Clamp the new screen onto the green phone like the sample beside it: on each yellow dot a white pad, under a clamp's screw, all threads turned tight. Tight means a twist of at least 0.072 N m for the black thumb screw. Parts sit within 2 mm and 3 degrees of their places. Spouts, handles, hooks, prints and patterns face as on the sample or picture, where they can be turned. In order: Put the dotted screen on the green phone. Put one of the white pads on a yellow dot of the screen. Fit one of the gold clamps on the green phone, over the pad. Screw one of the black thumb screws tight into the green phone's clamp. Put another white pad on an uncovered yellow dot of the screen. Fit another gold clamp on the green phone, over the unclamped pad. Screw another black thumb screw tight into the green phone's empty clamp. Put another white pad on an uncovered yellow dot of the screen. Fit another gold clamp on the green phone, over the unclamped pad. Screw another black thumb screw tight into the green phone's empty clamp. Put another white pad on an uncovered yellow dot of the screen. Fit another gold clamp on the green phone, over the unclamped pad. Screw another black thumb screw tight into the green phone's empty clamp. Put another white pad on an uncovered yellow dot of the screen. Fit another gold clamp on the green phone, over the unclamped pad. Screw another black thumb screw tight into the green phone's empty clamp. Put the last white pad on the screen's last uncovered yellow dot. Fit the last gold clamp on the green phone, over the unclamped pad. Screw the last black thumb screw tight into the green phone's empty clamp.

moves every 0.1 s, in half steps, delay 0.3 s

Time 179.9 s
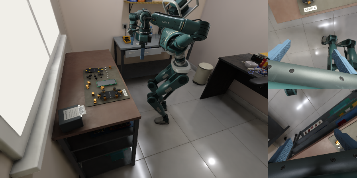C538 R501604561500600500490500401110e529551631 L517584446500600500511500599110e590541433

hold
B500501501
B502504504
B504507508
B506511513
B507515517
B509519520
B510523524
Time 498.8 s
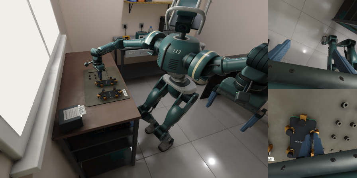C538 R437649473502600501429501570009e474598537 L582584322500600500446500584110e647541357

R500500500497378503500
R500500500499378502500
R498500499499376502500e499490502
R500500500497376500500
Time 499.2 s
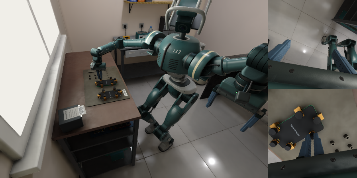C538 R437649473502600500401502488009e474597537 L582584322500600500446500584110e647541357

R500500500499378502500
R500500500499376502500
R500500500499376502500
R500500500497380500500
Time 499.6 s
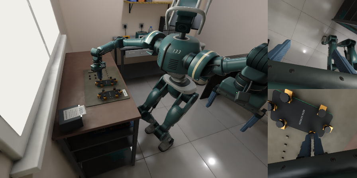C538 R437649473502600500448501415009e473595537 L582584322500600500446500584110e647541357

R500500500497394500500
R500502500499416502500
R502510501500452500500
R503520503500488500500
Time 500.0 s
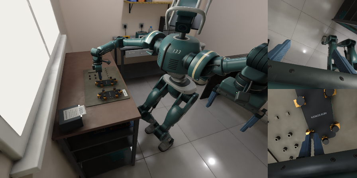C538 R437649473502600500534499406009e473595537 L582584322500600500446500584110e647541357

R502522504500530500500
R502526504501566498500
R505528504503596497500
R505528504504614495500
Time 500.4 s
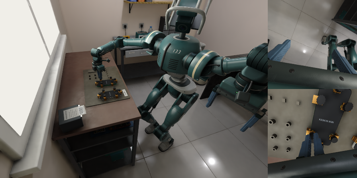C538 R437650473502600499567499425009e474595538 L582584322500600500446500584110e647541357

R503528503502622494500
R503528503502624494500e502504501
R503528503501624496500
R503528503501624496500
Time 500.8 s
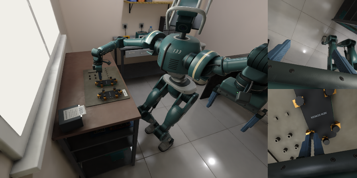C538 R437650473500600500511500401009e474596538 L582584322500600500446500584110e647541357

R503528503501626496500
R503528503503626497500
R503528503504624495500
R503528503504624495500
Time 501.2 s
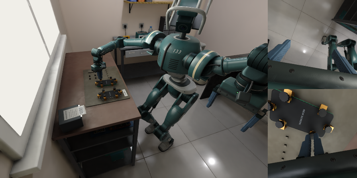C538 R437650473501600499430500429009e474596538 L583584322500600500446500584110e647541357

R502528501503626497500
R502528501503626497500
R502528501501626496500
R502528501501624496500
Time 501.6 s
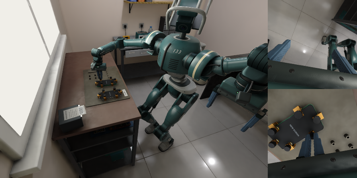C538 R437650473501600500401501511009e474597538 L583584322500600500446500584110e647541357

R502528501503626497500
R502528501504624495500
R502528501502626494500
R500528503501626496500
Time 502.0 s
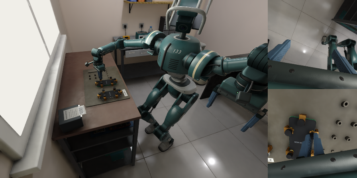C538 R437650473501600499447501585009e474599538 L583584322500600500446500584110e647541357

R500528503503626497500e503506503
R500528503504626495500
R500528503502624494500
R502528504503622497500
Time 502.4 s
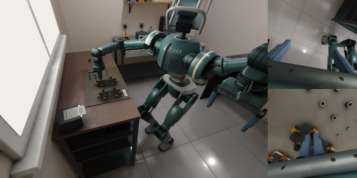C538 R437650473501600499532500595009e475600537 L583584322500600500446500584110e647541357

R502528504503608497500
R502526504503586497500
R500512503503552497500
R499498502
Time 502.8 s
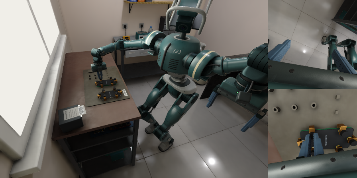C538 R437650473501600499594500534009e475601537 L583584322500600500446500584110e647541357

R497496500
R498496499
hold
hold
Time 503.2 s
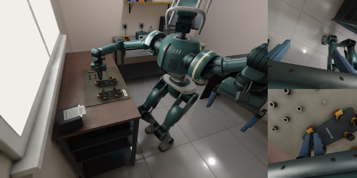C538 R437650473501600500600499495009e475601537 L582584322500600500446500584110e647541357

hold
R500500500500468500500
R500500500500434500500
R500500500498404499500
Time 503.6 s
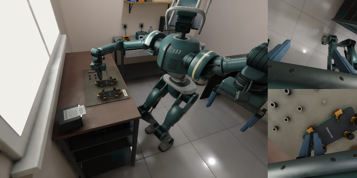C538 R437650473501600500600499494009e474601536 L582584322500600500446500584110e647541357

R500500500497388500500
R500500500499380502500
R500500500499378502500
R500500500497378500500
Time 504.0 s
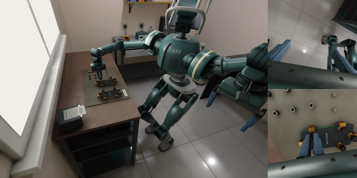C538 R437649473503600500589498545009e474601536 L582584322500600500446500584110e647541357

R500502500497378500500
R500500500496378502500
R500500500496376502500
R500500500499376502500
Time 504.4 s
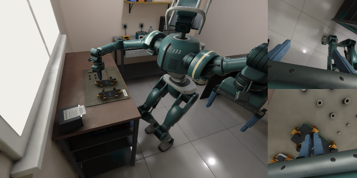C538 R437649473502600501521499598009e474600536 L582584322500600500446500584110e647541357

R500500500499378502500
R500500500499378502500
R500500500497378500500e499488504
R500500500497378500500
